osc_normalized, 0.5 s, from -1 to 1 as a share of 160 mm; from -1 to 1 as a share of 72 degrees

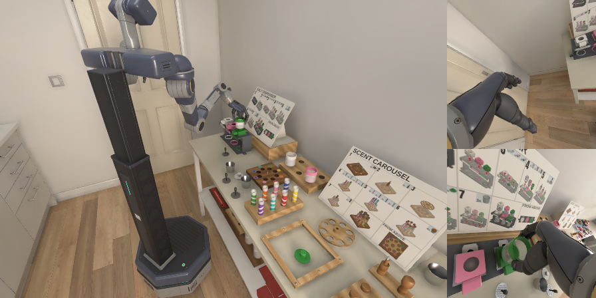R 559 -200 225, 3 -1 -100, 36 -93 2, 51, tips 14 14 124, 24 79 126, 6 80 126, -10 43 56, -22 42 51. L 352 369 465, 0 0 -100, -100 0 0, 96, tips 15 12 123, 21 -106 124, 4 -106 125, -13 -107 122, -28 -104 102. Base. Camera -565 -930 803, 68 53 -51, 60 -80 -4

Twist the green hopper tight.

[0.005, -0.002, 0.001, 0.018, -0.022, -0.705, 0.26, 0.000, 0.000, 0.000, 0.000, 0.000, 0.000, 0.000, 0.000, 0.000, 0.000, 0.000, 0.000, 0.000, 0.000, 0.000, 0.000, 0.000, 0.000, 0.000, 0.000, 0.000, -1.00, 0.000, 0.000, 0.000, 0.000, 0.000, 0.000, 0.000, 0.000, 0.000, 0.000, 0.000, 0.000, 0.000, 0.000, 0.000, 0.000, 0.000, 0.000]
